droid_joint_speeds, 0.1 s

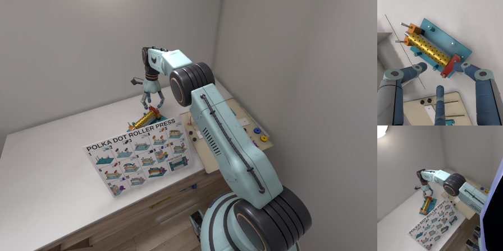R joints -4 57 45 15 78 59, 634 116 147, -14 26 -96, 49 -82 -29, 61, tips 0 -38 147, 33 19 147, -33 19 147. Torso joints 290. Base. Head -26 54. Camera 37 179 732, 52 -25 -81, -44 -90 0

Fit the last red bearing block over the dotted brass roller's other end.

[0.28, -0.36, 0.49, -0.13, -0.14, -0.63, 0.64, 0.000, -0.068, 0.000, 0.036, 0.026, -0.010, -0.053, 0.025, -0.010, 0.000, 0.000, 0.000, 0.00, 0.00, 0.00]
